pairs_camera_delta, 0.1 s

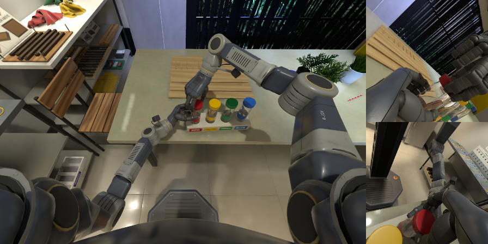R 61 -79 627, 0 53 85, -72 59 -37, 52, tips 15 12 125, 24 80 125, 6 80 125, -10 41 66, -21 39 60. L 57 -49 681, 100 -4 3, 5 85 -52, 41, tips 16 -17 124, 21 -73 126, 5 -73 125, -12 -74 121, -27 -68 109. Base. Head 0 57. Camera 670, 0 -54 -84

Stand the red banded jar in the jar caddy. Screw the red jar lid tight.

R: position x=+0 y=+0 z=+1 rotation rx=-0.1 ry=+1.3 rz=+2.5 grip=-8 thumb thumb_x=+0 thumb_y=+4 thumb_z=+0 index index_x=+0 index_y=-5 index_z=+0 middle middle_x=+0 middle_y=-5 middle_z=+0 ring ring_x=+0 ring_y=+0 ring_z=-1 little little_x=+0 little_y=+0 little_z=-1 | L: position x=+0 y=+1 z=+2 rotation rx=-0.2 ry=-0.2 rz=+0.0 grip=-15 thumb thumb_x=+0 thumb_y=-40 thumb_z=-14 index index_x=-1 index_y=+20 index_z=-6 middle middle_x=+0 middle_y=+13 middle_z=-4 ring ring_x=+0 ring_y=+3 ring_z=-1 little little_x=+0 little_y=+1 little_z=+0 | base forward=+0 left=+0 turn_left=+0.0 | head pan=+0.0 tilt=-0.1
